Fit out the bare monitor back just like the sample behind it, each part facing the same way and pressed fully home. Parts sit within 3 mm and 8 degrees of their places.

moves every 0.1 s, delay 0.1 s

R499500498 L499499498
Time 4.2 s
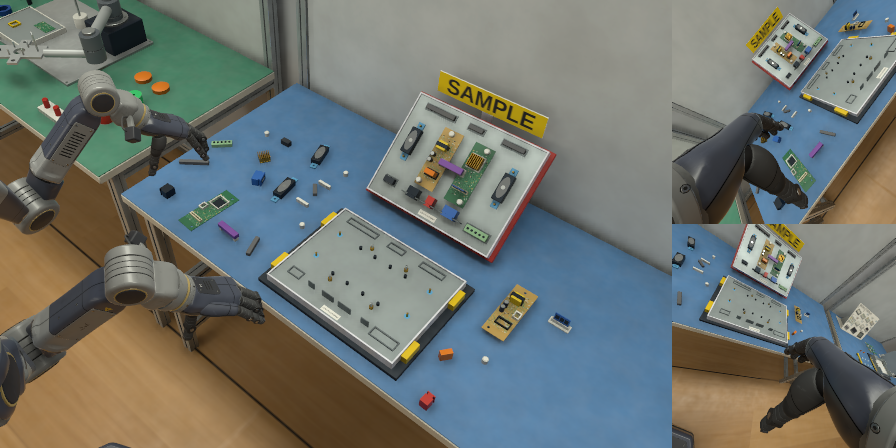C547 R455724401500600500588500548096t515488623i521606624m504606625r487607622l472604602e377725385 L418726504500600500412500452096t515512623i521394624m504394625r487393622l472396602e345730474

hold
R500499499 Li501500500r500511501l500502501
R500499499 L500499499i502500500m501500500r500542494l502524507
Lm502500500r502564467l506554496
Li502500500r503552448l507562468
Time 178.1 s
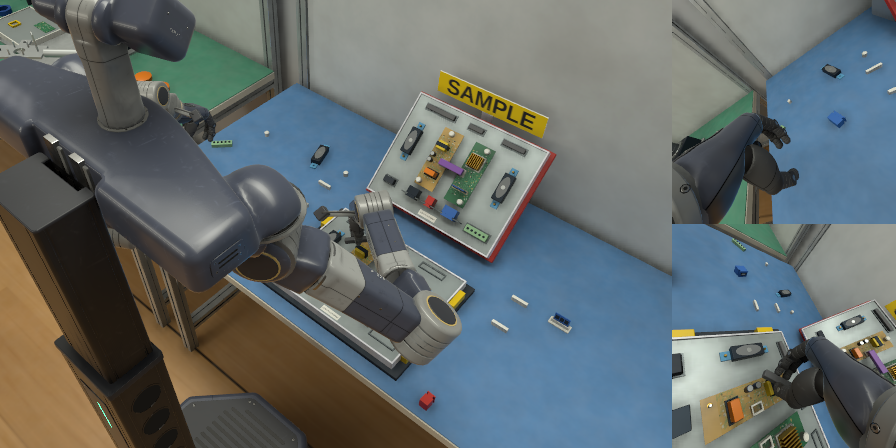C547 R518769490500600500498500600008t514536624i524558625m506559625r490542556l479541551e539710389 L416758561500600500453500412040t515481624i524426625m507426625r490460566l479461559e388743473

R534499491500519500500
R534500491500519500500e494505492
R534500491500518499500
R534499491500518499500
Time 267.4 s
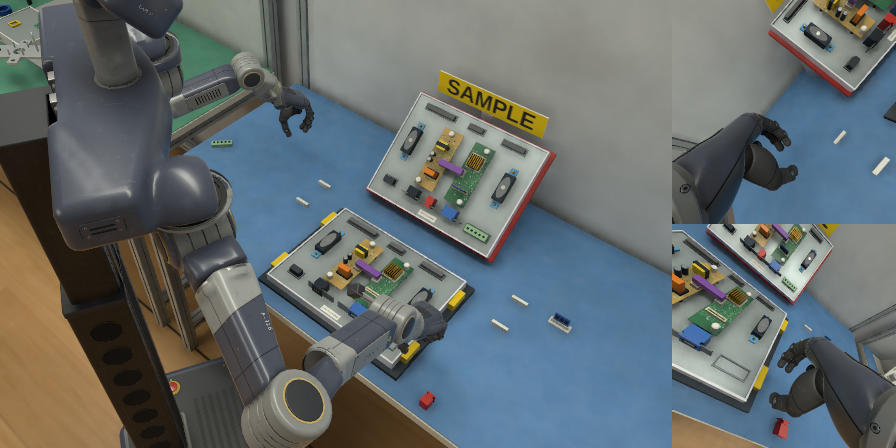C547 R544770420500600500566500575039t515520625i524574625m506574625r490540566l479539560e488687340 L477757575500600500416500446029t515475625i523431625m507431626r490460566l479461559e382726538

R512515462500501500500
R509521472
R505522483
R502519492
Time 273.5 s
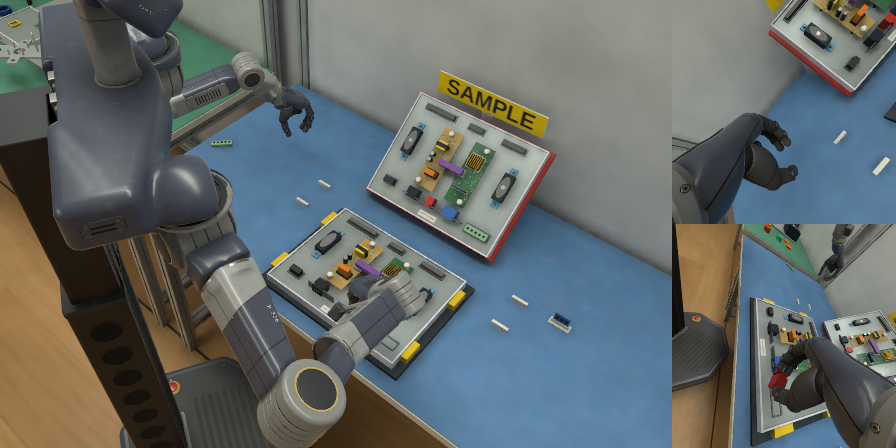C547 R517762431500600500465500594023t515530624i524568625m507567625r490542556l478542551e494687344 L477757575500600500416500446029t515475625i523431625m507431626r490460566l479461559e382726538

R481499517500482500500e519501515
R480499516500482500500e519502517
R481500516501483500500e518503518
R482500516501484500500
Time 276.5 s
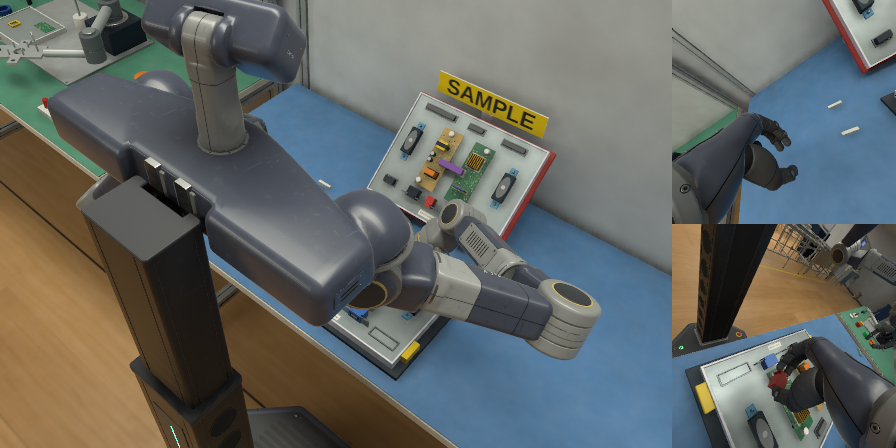C547 R534762449500600500401500511023t515530624i524568625m507567625r490542556l478542551e584689380 L451757549500600500454500411029t515475625i523431625m507431626r490460566l479461559e386726472

hold
hold
hold
hold
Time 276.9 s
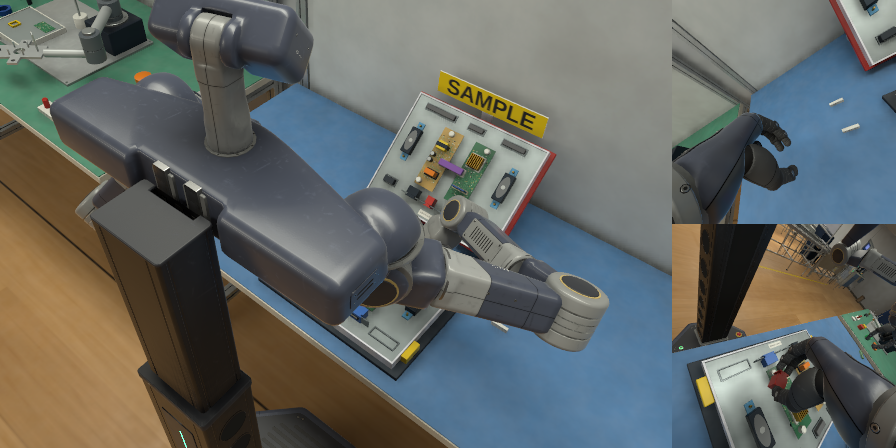C547 R534762450500600500400500509023t515530624i524568625m507567625r490542556l478542551e588689383 L449757548500600500455500410029t515475625i523431625m507431626r490460566l479461559e388726468

hold
R499500499500498500500
R495500500500495500500
R490499503500491500500
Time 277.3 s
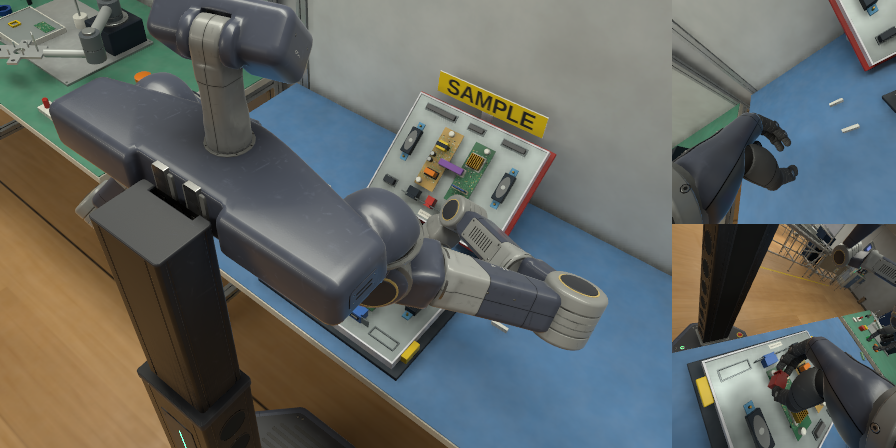C547 R534762450500600500400500507023t515530624i524568625m507567625r490542556l478542551e588689383 L450757548500600500455500411029t515475625i523431625m507431626r490460566l479461559e388726468

R486499504500487500500
R484500504500484500500
R482500505500483500500
R482499506500483500500e497499533
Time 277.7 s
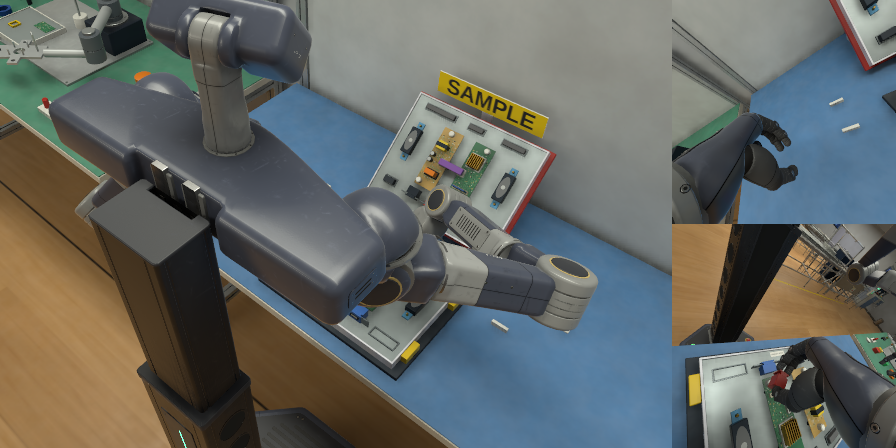C547 R528762452500600500401500486023t515530624i524568625m507567625r490542556l478542551e588691392 L449757548500600500455500411029t515475625i523431625m507431626r490460566l479461559e388726468

R482499505500482500500e496498533
R482500505501482500500e493500533
R482500505501482500500
R482499505500482500500
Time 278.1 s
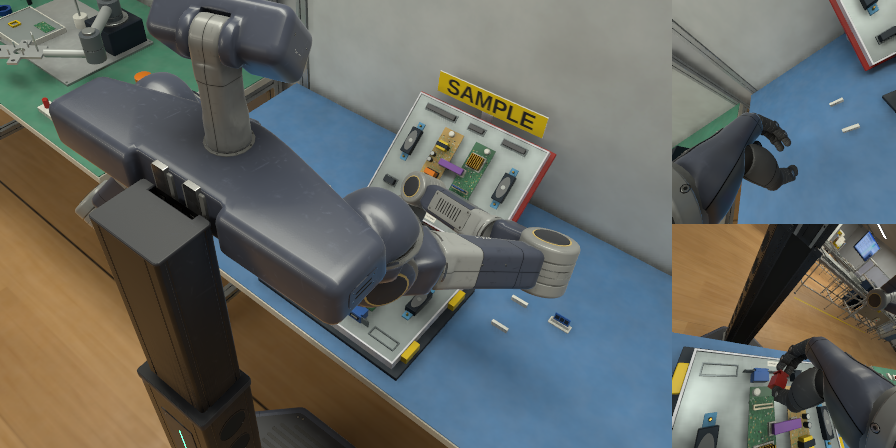C547 R520762454500600500409500459023t515530624i524568625m507567625r490542556l478542551e586691407 L449757548500600500455500411029t515475625i523431625m507431626r490460566l479461559e388726468

R482500504500482500500
R482502505500483500500
R483504505500483500500e484501531
R483509504500483500500e483502529
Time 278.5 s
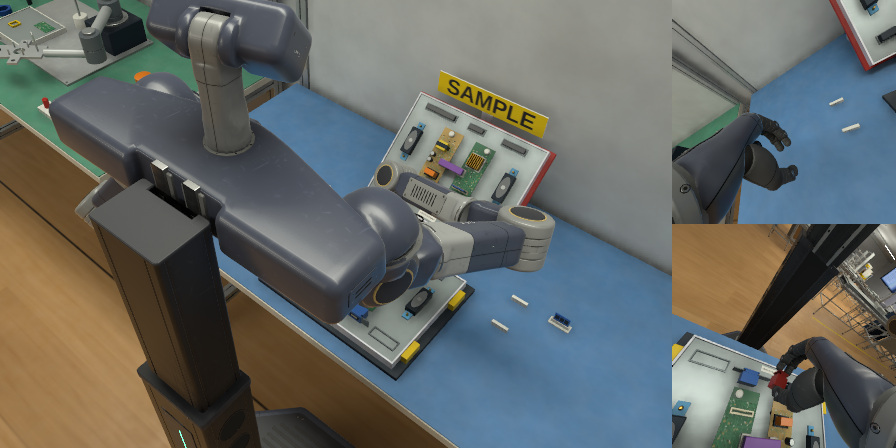C547 R512763457500600500423500436023t515530624i524568625m507567625r490542556l478542551e580692421 L449757548500600500455500411029t515475625i523431625m507431626r490460566l479461559e388726468

R485514504500485500500e482506525
R490520502500490500500e485510516
R496523500501495500500e490511507
R499518499e494508503
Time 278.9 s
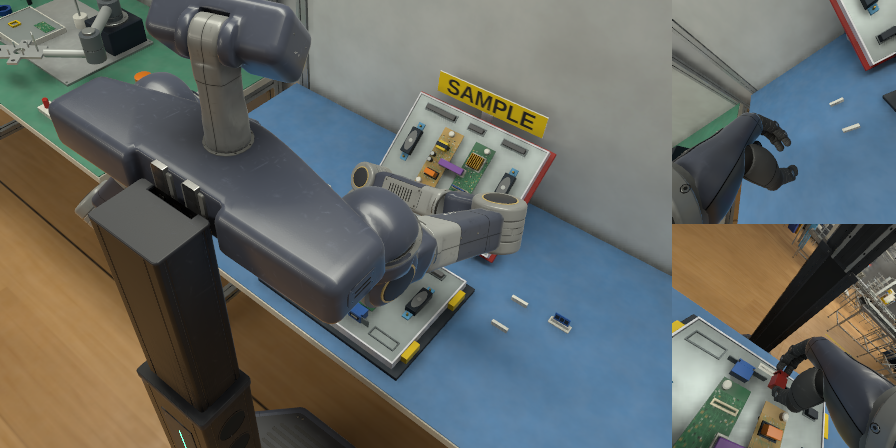C547 R506770458500600499437500423023t515530624i524568625m507567625r490542556l478542551e572694431 L449758548500600500455500411029t515475625i523431625m507431626r490460566l479461559e388726468

R500511498
R500505499
hold
hold
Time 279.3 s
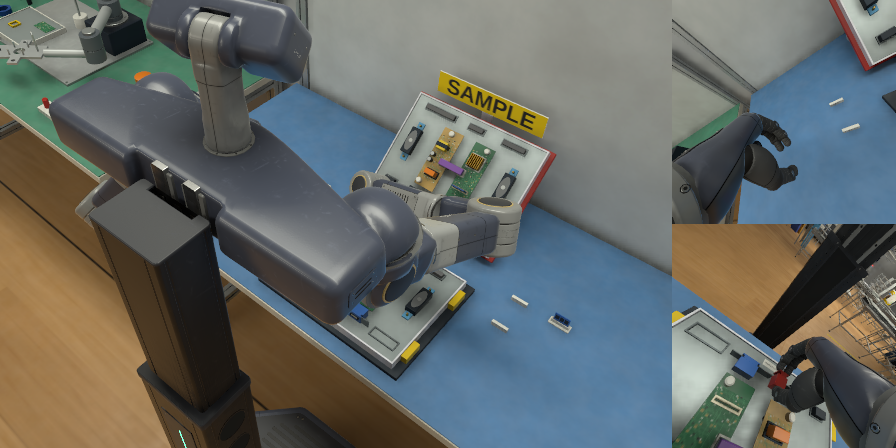C547 R506775459500600500437500422023t515530624i524568625m507567625r490542556l478542551e570697432 L449757548500600500455500411029t515475625i523431625m507431626r490460566l479461559e388726468

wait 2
R500500498
R500500498499499501500
R499501498
hold
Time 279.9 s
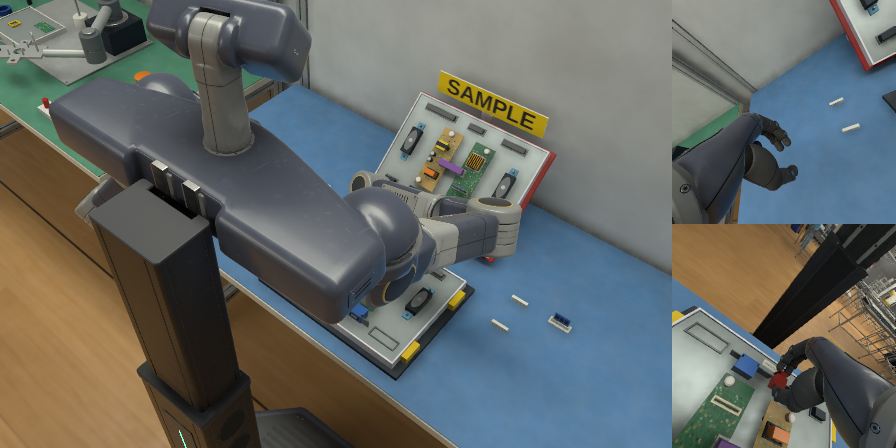C547 R506775458500600500438500422023t515530624i524568625m507567625r490542556l478542551e570697432 L449757548500600500455500411029t515475625i523431625m507431626r490460566l479461559e388726468

R499500498
hold
hold
hold
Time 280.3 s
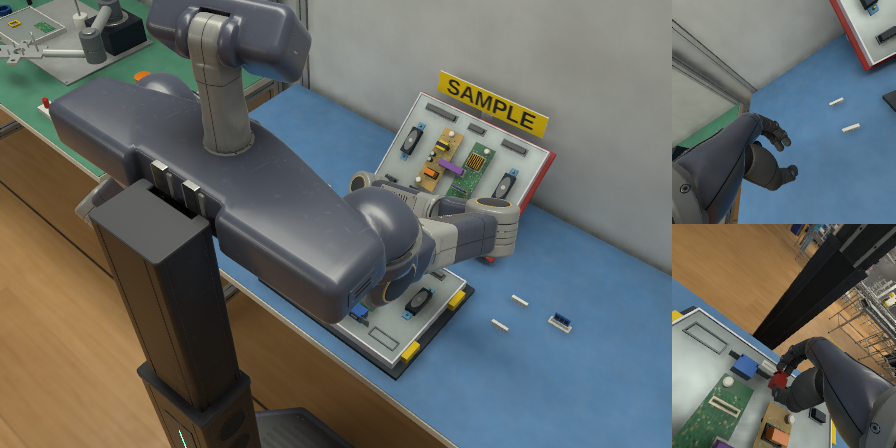C547 R506775458499600499438499422023t515530624i524568625m507567625r490542556l478542551e570697432 L449757548500600500455500411029t515475625i523431625m507431626r490460566l479461559e388726468

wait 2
R500500499
R500501499
hold
R501501499
R501503499
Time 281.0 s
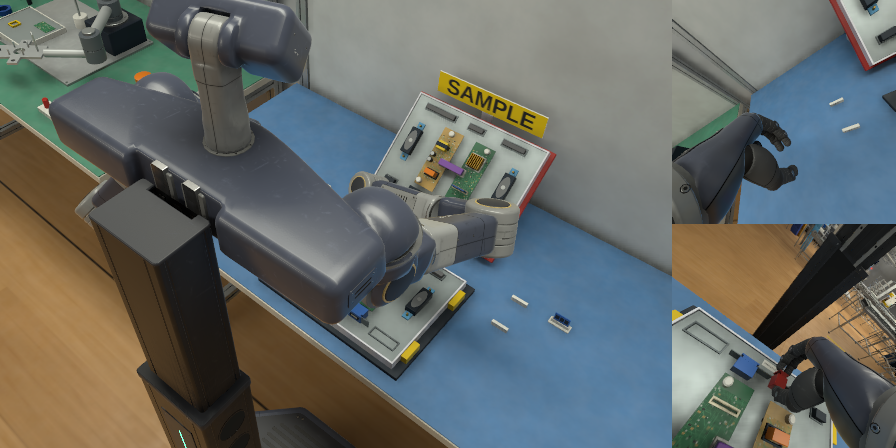C547 R506776458499600499438499422023t515530624i524568625m507567625r490542556l478542551e570698432 L449757548500600500455500411029t515475625i523431625m507431626r490460566l479461559e388726468

R500504498
R500504498
R500505499
R500505499
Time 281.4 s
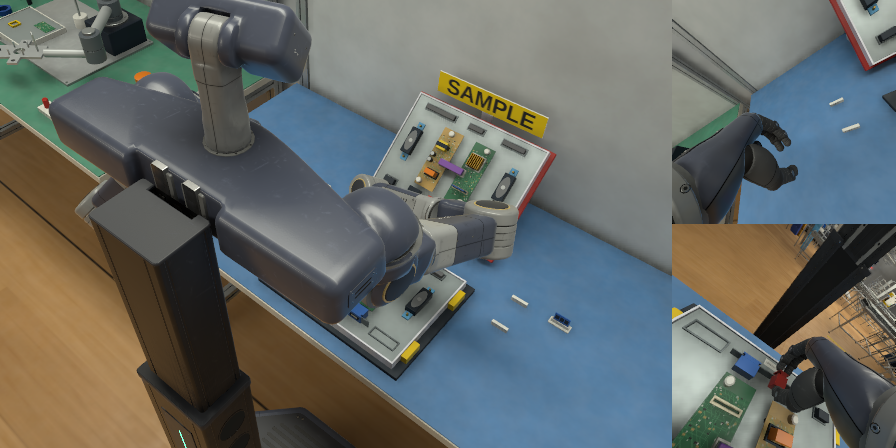C547 R506777458499600499438499422023t515530624i524568625m507567625r490542556l478542551e570699432 L449757548500600500455500411029t515475625i523431625m507431626r490460566l479461559e388726468

R500505499
R500505499
R500505499
R500504498
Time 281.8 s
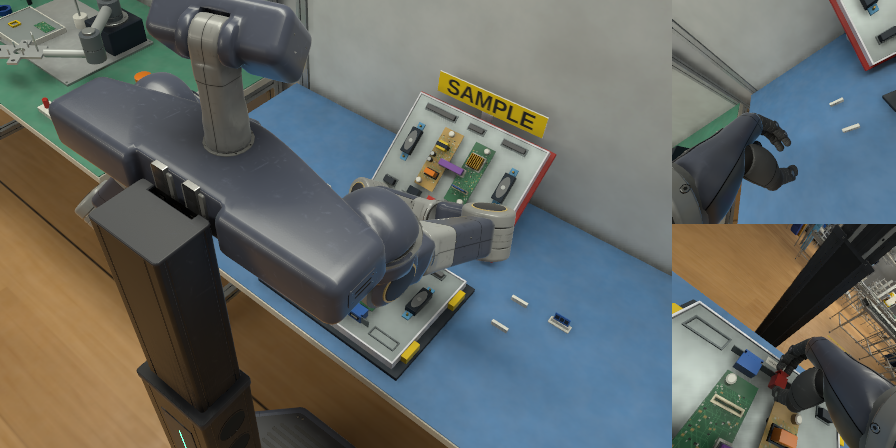C547 R506780458499600499438499422023t515530624i524568625m507567625r490542556l478542551e569700432 L449757548500600500455500411029t515475625i523431625m507431626r490460566l479461559e388726468

R500504498
R500505499
R500505499
hold
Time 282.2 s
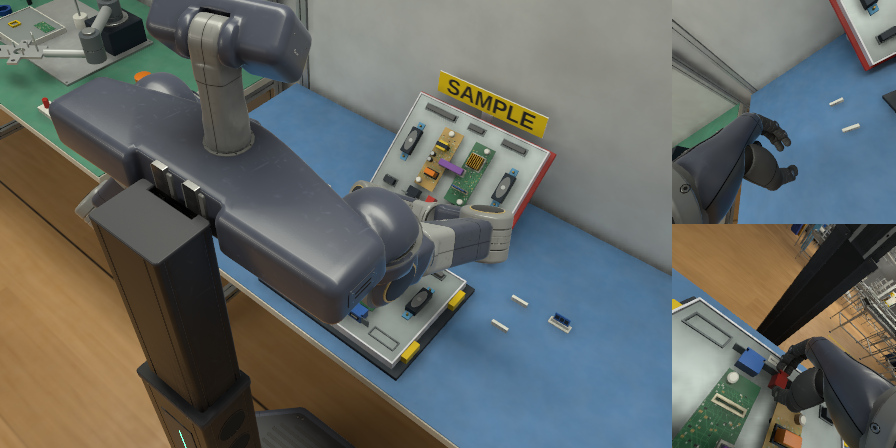C547 R506782458499600499438499422023t515530624i524567625m507567625r490542556l478542551e568701432 L449757548500600500455500411029t515475625i523431625m507431626r490460566l479461559e388726468

hold
R500501499
R500500499t500511497i500494499m499493498r500501500
Rt500504499i500498499m500498499
Rt500499500i500501500m500501500r500499500
Rt500498500i499502500m500502500r500499500
Rt500497500i500503500m500503500
Rt500496500i500504500m500504500
Rt500496500
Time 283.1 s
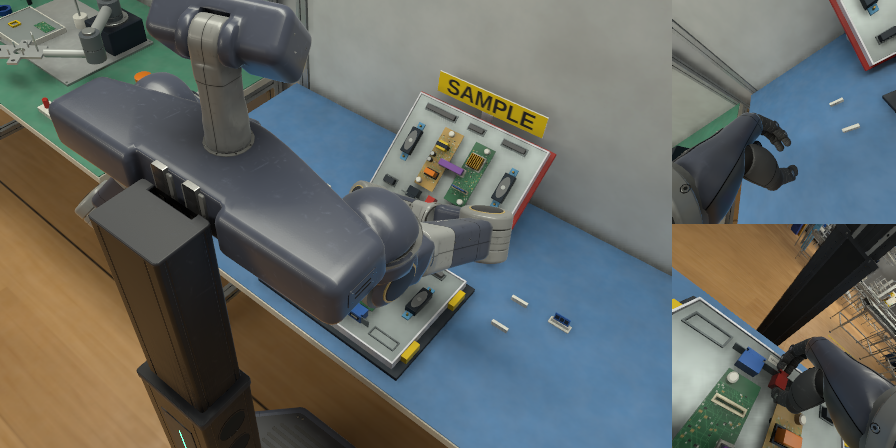C547 R506782458499600499438499422028t515527624i524570625m506569625r490542556l478542551e568701432 L449758548500600500455500411029t515475625i523431625m507431626r490460566l479461559e388726468

Rt500496500i500501500m500501500r500498503l500499501
Ri500499500r500499506l501498505
Rr500499505l500498504
Rl500499503
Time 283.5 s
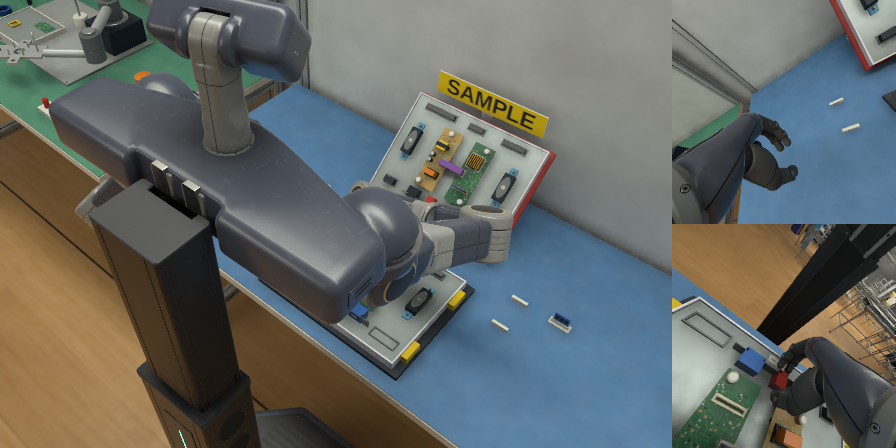C547 R506782458499600499438499422034t515523624i524572625m507572625r490540559l478540552e568701432 L449757548500600500455500411029t515475625i523431625m507431626r490460566l479461559e388726468

Rr500500502l500500502
Rr500500502
R500498498l500500502
R500493498r500500502l500500502e503494501
R501486499t500504500i500497500m500496500r500500503l500499503e505491500
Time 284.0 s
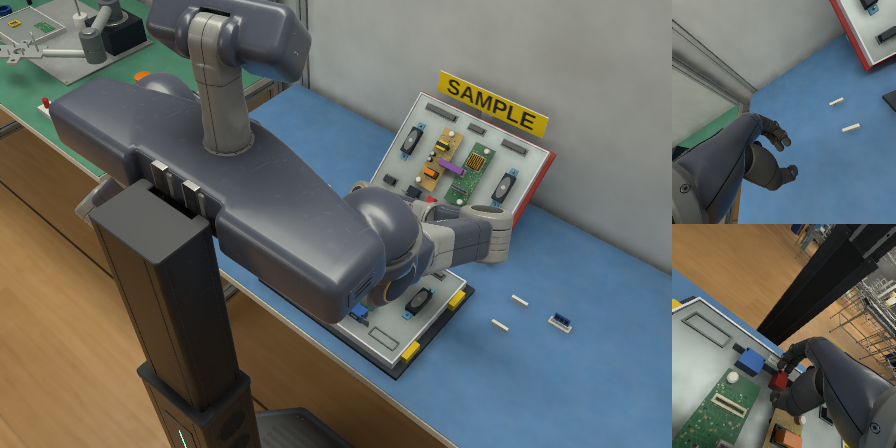C547 R506782458499600499438499422034t515522624i524571625m507572625r490540563l478540557e568701432 L449757548500600500455500411029t515475625i523431625m507431626r490460566l479461559e388726468

R506476499500504500500t500505500i500491500m500495500e511488494
R511471498500508500500t500505500i500496500m500495500e517486487
R518478497500513500500t500505500i500496500m500495500e520489479
R523489496500517501500t500504500i500497500m500495500e520494472
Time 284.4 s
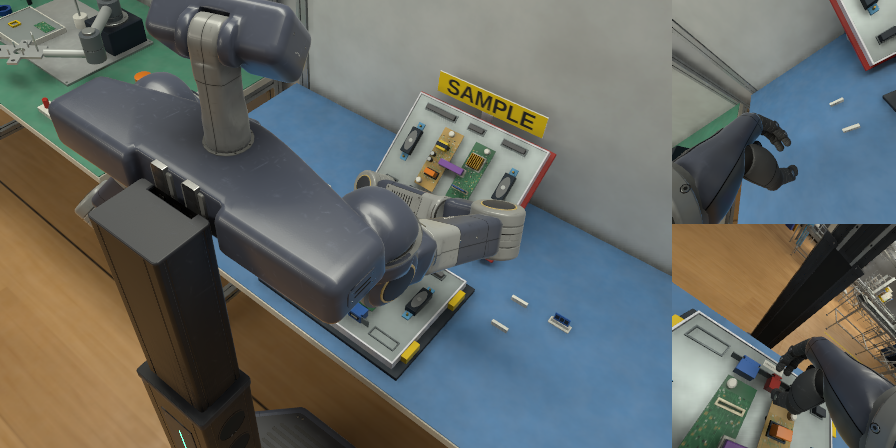C547 R508773458499600500433499426025t515526624i524565625m507567625r490540566l478539560e573696429 L449758548500600500455500411029t515475625i523431625m507431626r490460566l479461559e388726468

R526496496500518501500t500501500i499500500m500499500
R526499496500519500500t501505499i499498500m500498499r500500499l501501499
R525500496500519500500t500502500i500499500m500499500r499500500l501500500
R525500497500518500500t500505498i500497499m500497499r500500499
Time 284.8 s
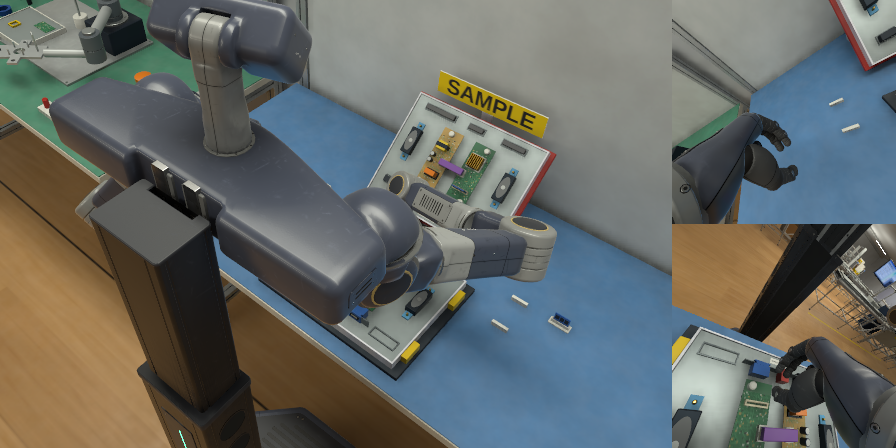C547 R519770457499600500415499447019t515530624i523564625m507564625r490540566l478539559e581695416 L449757548500600500455500411029t515475625i523431625m507431626r490460566l479461559e388726468

R525500497500518500500t501510497i499495499m499494498r500500497l500500498e509497471
R525500497500519500500t500501500i499500500m500499500r500500501l500501500
R526499496500519500500t500505499i500498500m500498500r500500499l500501499
R526499496500518500500t501508498i500496499m500497499r500500497l500501498
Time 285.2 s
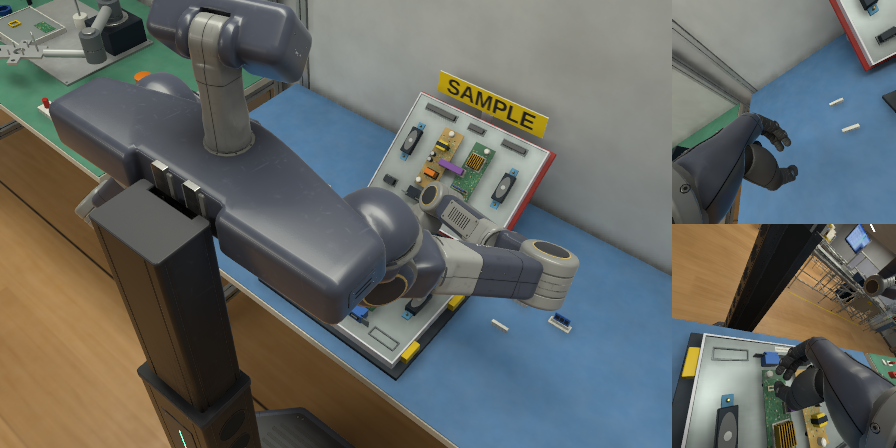C547 R530770457498600500404498473007t516538622i523560624m506559624r490540564l479539558e586694402 L449757548500600500455500411029t515475625i523431625m507431626r490460566l479461559e388726468

R525500497500518499500t500495502i501501501m500503501r500500501l500500501
R525500497500518499500t499492502e502497476
R525500497500518500500r500500502l500500502e501497476
R525500497500519500500r500500501l500500501e499499476
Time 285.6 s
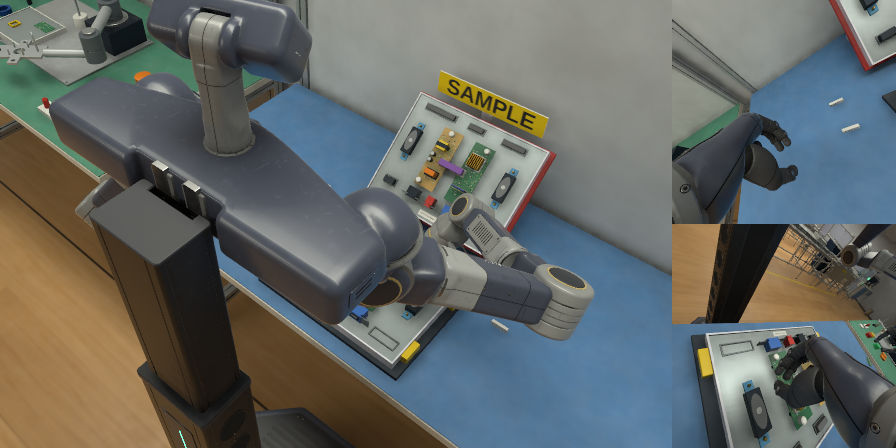C547 R542770456499600501400499501010t516535624i524561625m506561625r490540565l479539559e587694389 L449757548500600500455500411029t515475625i523431625m507431626r490460566l479461559e388726468

R525499497500519500500i500501500e498500477
R525499496500518500500e498499478
R525500496500518500500e497499479
R525500497500519500500e497499481
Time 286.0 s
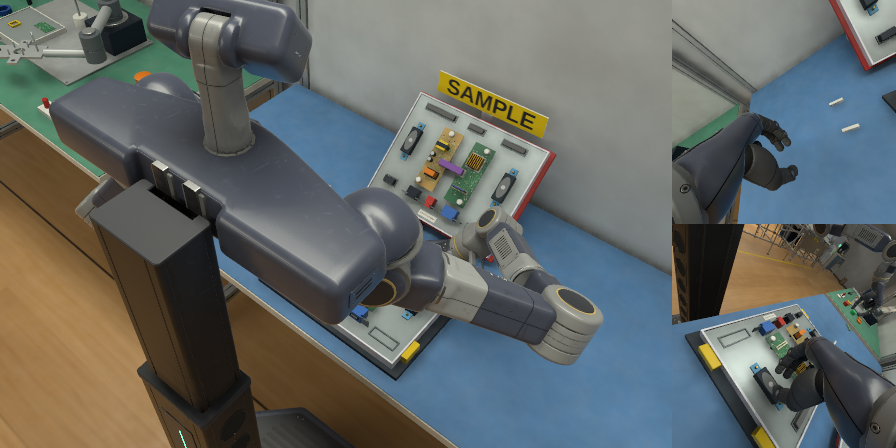C547 R553770455498600501405498530016t515532624i524562625m506563625r490540566l478539560e587693379 L449757548500600500455500411029t515475625i523431625m507431626r490460566l479461559e388726468

R525500497500519500500
R525500497500518499500
R525499497500518499500
R525499497500519500500
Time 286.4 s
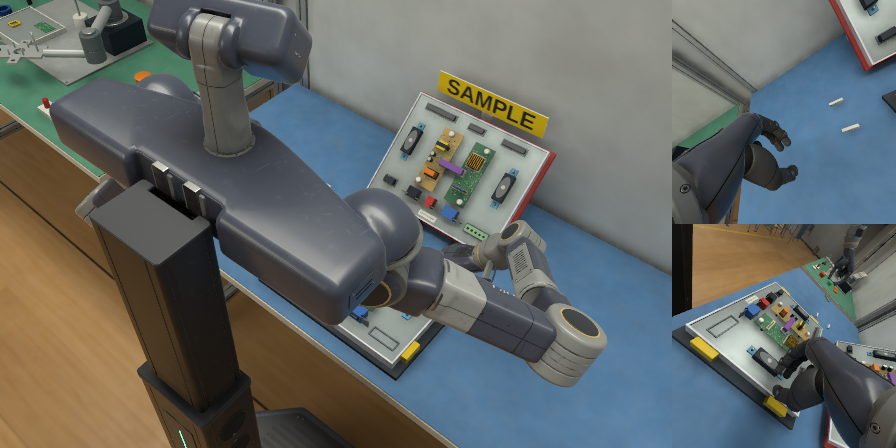C547 R565770454499600501417499556016t515532624i524562625m506563625r490540566l478539560e585693370 L449757548500600500455500411029t515475625i523431625m507431626r490460566l479461559e388726468

R525500497500519500500e496498487
R524500497500518500500e497496489
R525499497500518500500e497497490
R525500497500519500500e497498490
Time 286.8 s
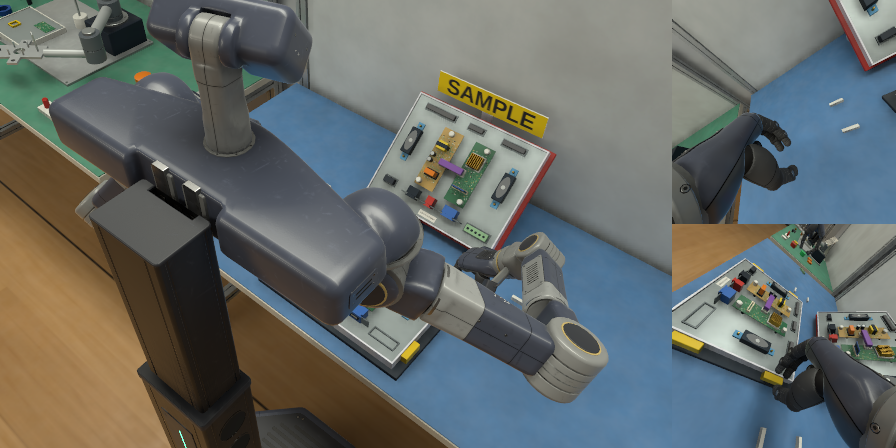C547 R576770453499600501436499577016t515532624i524562625m506563625r490540566l478539560e583692364 L449757548500600500455500411029t515475625i523431625m507431626r490460566l479461559e388726468

R525500497500519499500
R524499497500518499500
R524499497500518500500
R525499497500519500500
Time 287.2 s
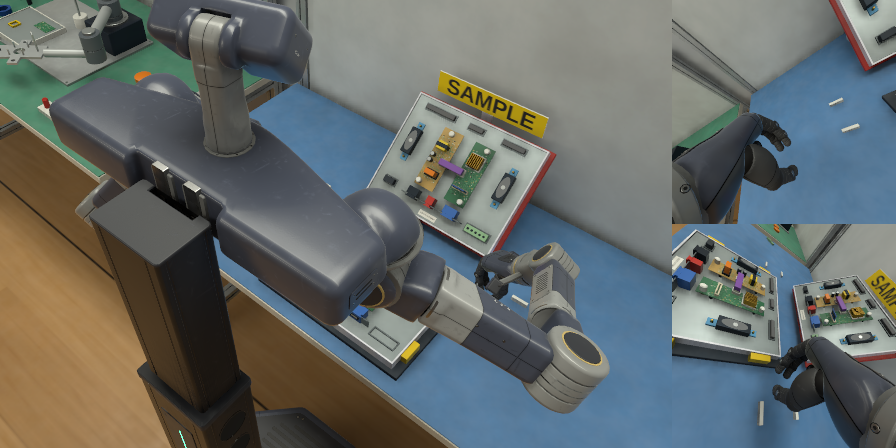C547 R587770453499600501461499592016t515532624i524562625m506563625r490540566l478539560e582692360 L449757548500600500455500411029t515475625i523431625m507431626r490460566l479461559e388726468

R525499497500519499500e501492497
R525500497500518499500e503490500
R525500498500518500500
R524499498500519500500
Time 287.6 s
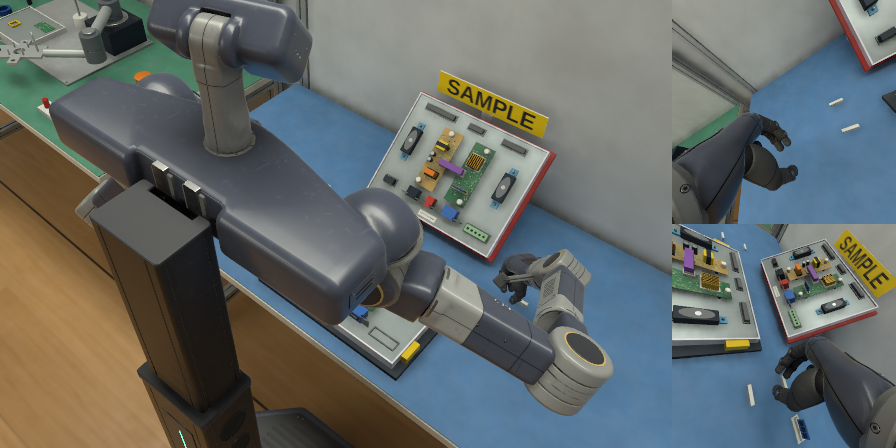C547 R599770452500600501489499599016t515532624i524562625m506563625r490540566l478539560e582689358 L449757548500600500455500411029t515475625i523431625m507431626r490460566l479461559e388726468

R524499497500519500500
R525499497500518499500
R525499497500518499500e508483509
R524499498500519500500e509481512
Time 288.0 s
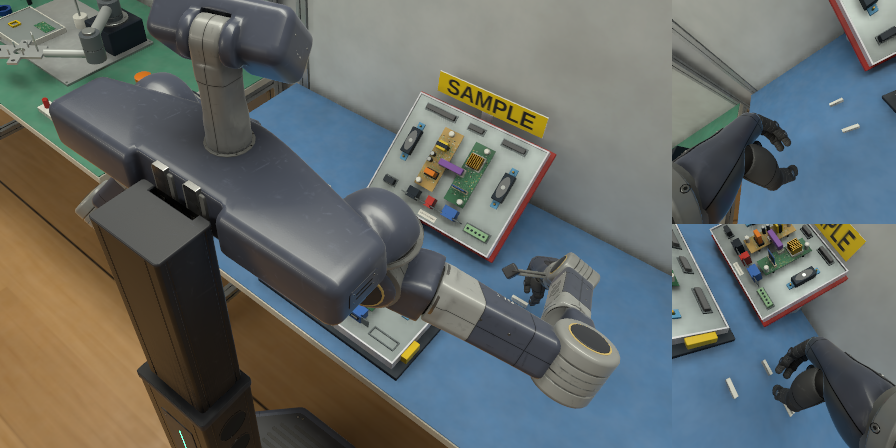C547 R611770451499600501518500598016t515532624i524562625m506563625r490540566l478539560e584685359 L449757548500600500455500411029t515475625i523431625m507431626r490460566l479461559e388726468

R524500498500519500500e509481515
R525502497500519499500e508484516
R524505497500518499500e506494515
R522510498500516500500e503506512
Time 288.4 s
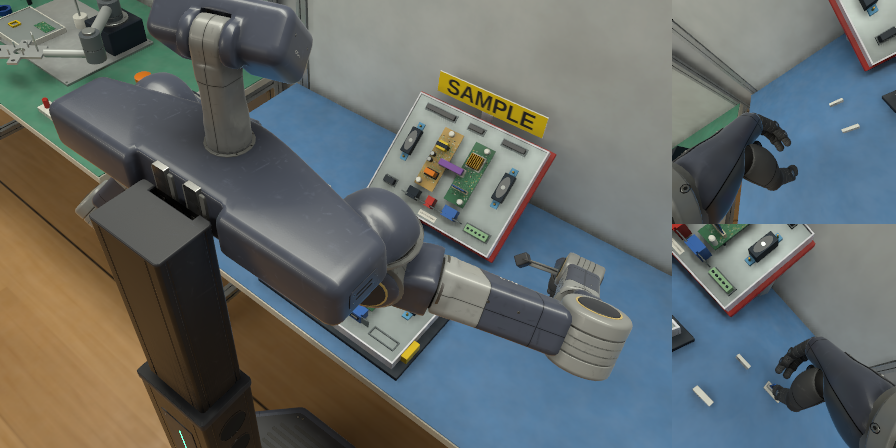C547 R622770450500600500545500589016t515532624i524562625m506563625r490540566l478539560e587677365 L450757548500600500455500411029t515475625i523431625m507431626r490460566l479461559e388726468

R517516498500513500500e502513512
R512520498500510500500
R507516498500506500500
R502511499
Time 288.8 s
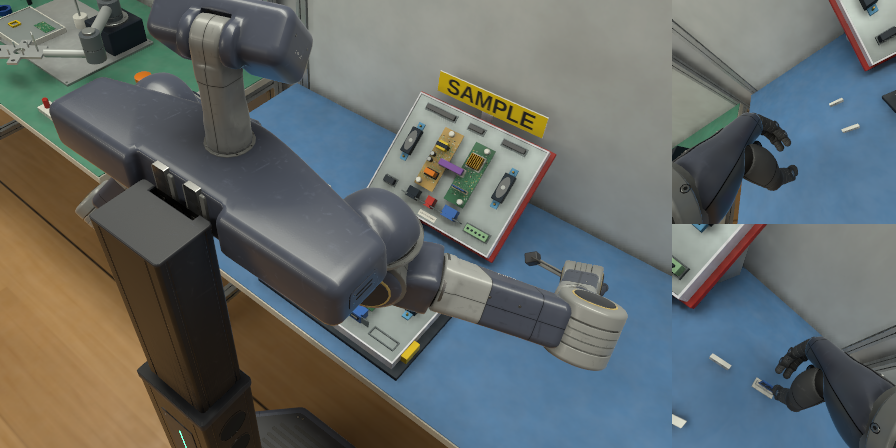C547 R630777450499600500562500578016t515532624i524562625m506563625r490540566l478539560e588681370 L450757548500600500455500411029t515475625i523431625m507431626r490460566l479461559e388726468

R500505499
hold
hold
hold
R499503500
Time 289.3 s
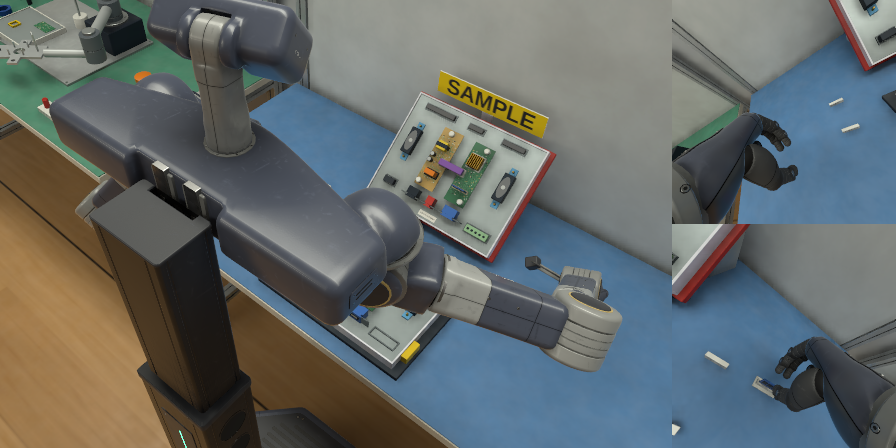C547 R631780450499600500564500577016t515532624i524562625m506563625r490540566l478539560e588684371 L449757548500600500455500411029t515475625i523431625m507431626r490460566l479461559e388726468

R498507499
R498511499500500499500
R499513499e495518500
R499511500e495517500
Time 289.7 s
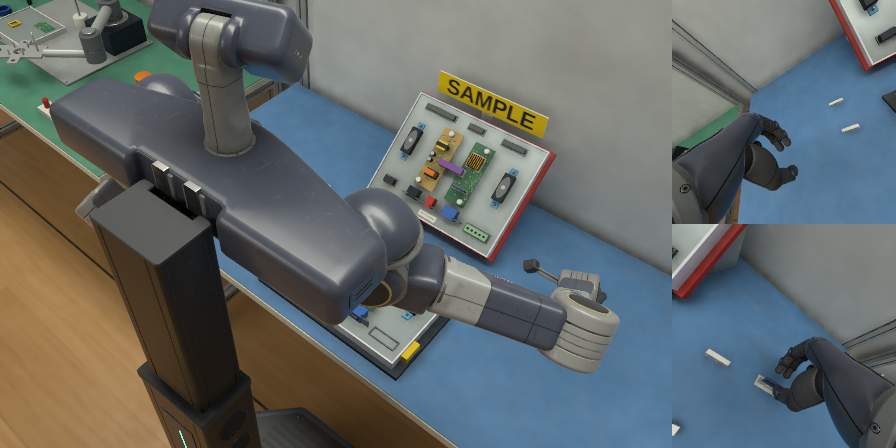C547 R631783449500600500564500577016t515532624i524562625m506563625r490540566l478539560e588686372 L450757548500600500455500411029t515475625i523431625m507431626r490460566l479461559e388726468

R499508499
R499504500
hold
hold
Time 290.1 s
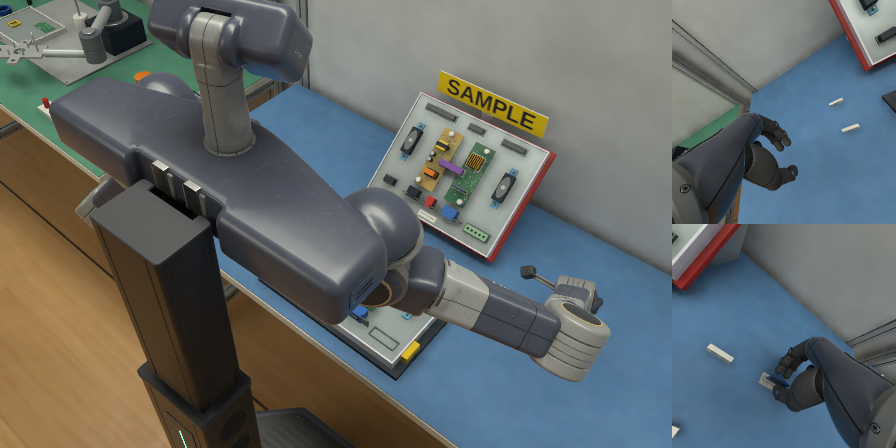C547 R630787450500600500564500577016t515532624i524562625m506563625r490540566l478539560e586691372 L450757548500600500455500411029t515475625i523431625m507431626r490460566l479461559e388726468

Rt500503500i500496500m500496500
R499499499t500504500i500495500m500495500
Ri500495500m500495500
Rt500504500i500494500m500495500
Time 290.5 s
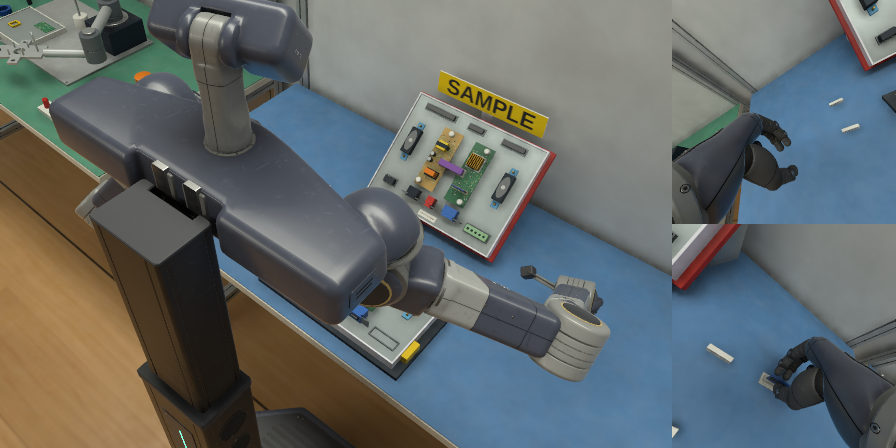C547 R630788450500600500564500577010t515534624i524559626m506559625r490540566l478539560e586691372 L450757548500600500455500411029t515475625i523431625m507431626r490460566l479461559e388726468

Rt500503500i500494500m500495500
Rt500503500i500494500m500495500
Rt500504501m500495500
Rt500503499i499498499m500499499
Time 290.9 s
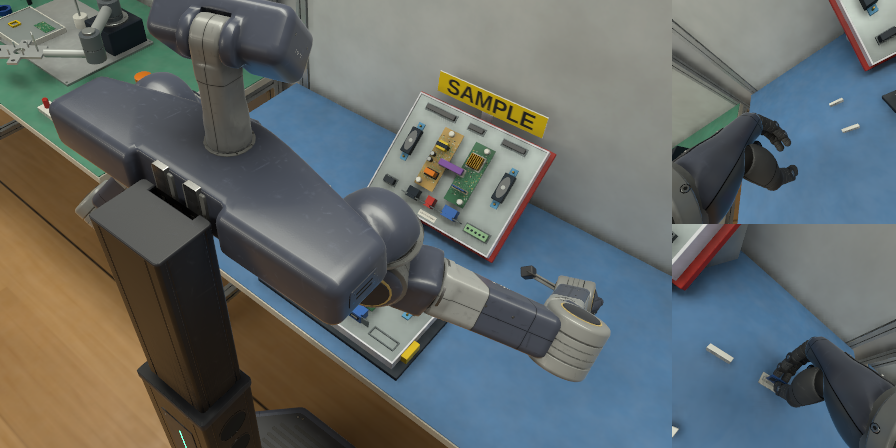C547 R631787450500600500564500577002t515537624i524553626m506554626r490540566l478539560e586691371 L450757548500600500455500411029t515475625i523431625m507431626r490460566l479461559e388726468

Rt501508497i499496498m500498498r500501498l501500498
Rt502513494i498494497m499496496r500500497
Rl501500497
Rt501512496i498493497m499494497r500500497
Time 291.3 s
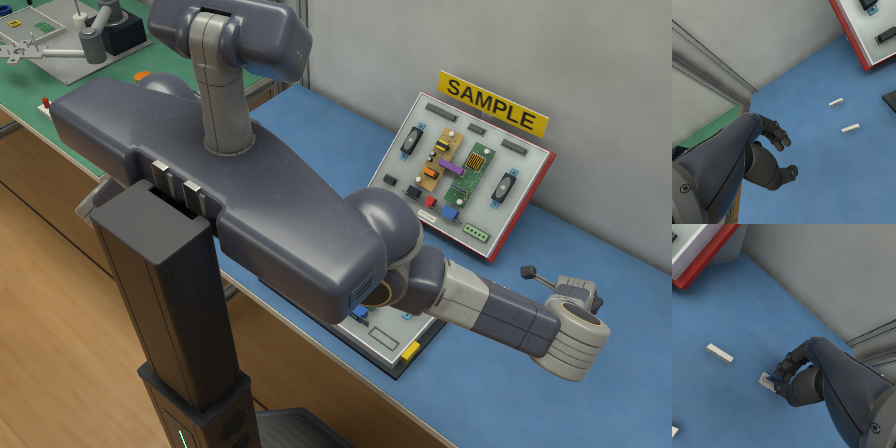C547 R630788450500600500564500577000t515538624i524553626m506553625r490540564l479540558e586691371 L450757548500600500455500411029t515475625i523431625m507431626r490460566l479461559e388726468

Rm500494498r500500497l500500498
Rr500500497l500500498
Rr500500497l500500498
R499498499
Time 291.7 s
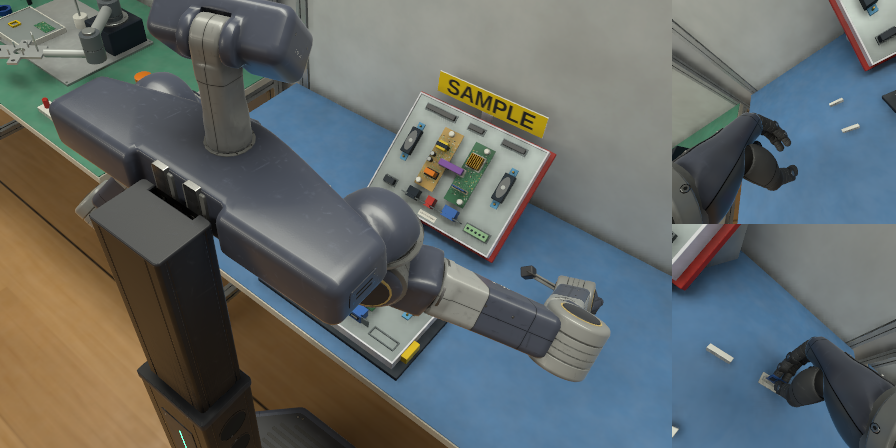C547 R631787450500600500564500577000t515538624i524552625m506553625r490540561l479540555e586691371 L449757548500600500455500411029t515475625i523431625m507431626r490460566l479461559e388726468

R499492500r500501497l500501498
R499484500
R497472500
R492462502r499501498l500501498e503475489
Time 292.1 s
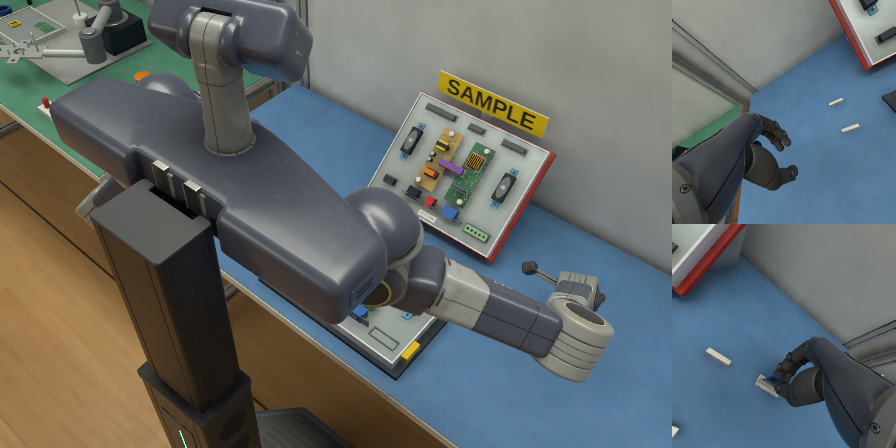C547 R630783450500600500564500577000t515538624i524552625m506553625r491541558l479541553e586689370 L450757548500600500455500411029t515475625i523431625m507431626r490460566l479461559e388726468

R480460509
R466466515
R456480519r500502499
R452492520e498512501
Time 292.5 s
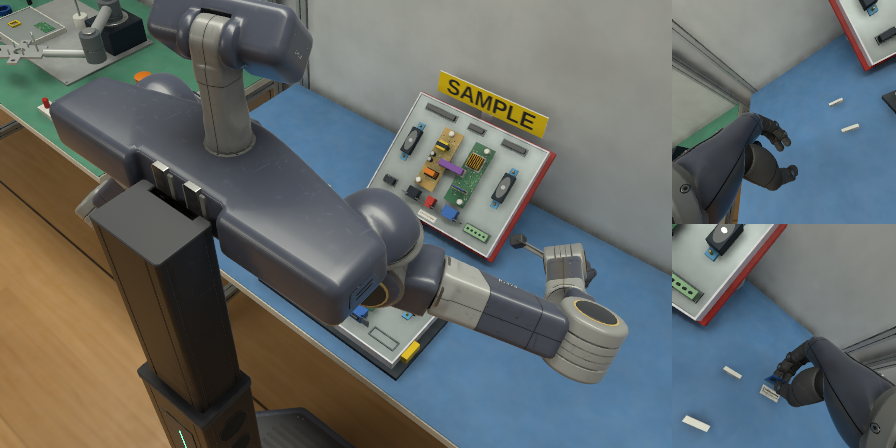C547 R620767454501600500564499577000t515538624i523552625m506553625r490542556l478541551e587681365 L450757548500600500455500411029t515475625i523431625m507431626r490460566l479461559e388726468

R450497519500501501500e499515507
R448499518
R447500515
R447500512
